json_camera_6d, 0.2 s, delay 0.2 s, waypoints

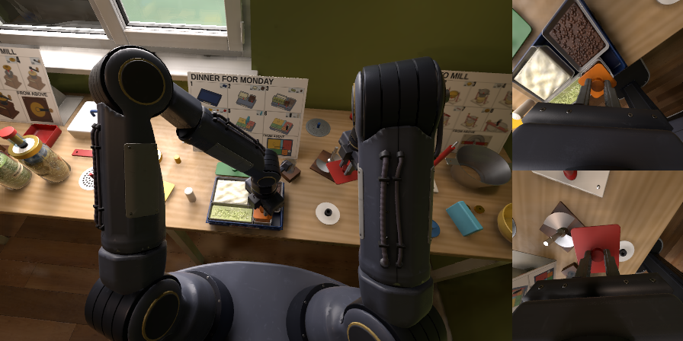R 287 -8 786, 0 55 84, 28 81 -52, 23. L 22 116 753, 1 55 84, 64 64 -42, 23. Base. Head 5 57. Camera 799, 0 -54 -84
{"right": {"position": [0.287, -0.008, 0.786], "rotation": [0.961, -0.229, 0.155, 0.277, 0.806, -0.523], "gripper": 0.023}, "left": {"position": [0.022, 0.116, 0.753], "rotation": [0.769, -0.539, 0.345, 0.640, 0.642, -0.423], "gripper": 0.023}, "base": [0.000, 0.000, 0.000], "head": [0.086, 0.996]}

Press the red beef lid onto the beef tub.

{"right": {"position": [0.286, -0.009, 0.786], "rotation": [0.962, -0.225, 0.152, 0.272, 0.808, -0.522], "gripper": 0.000}, "left": {"position": [0.022, 0.122, 0.764], "rotation": [0.759, -0.548, 0.352, 0.651, 0.636, -0.414], "gripper": 0.000}, "base": [0.000, 0.000, 0.000], "head": [0.089, 0.995]}
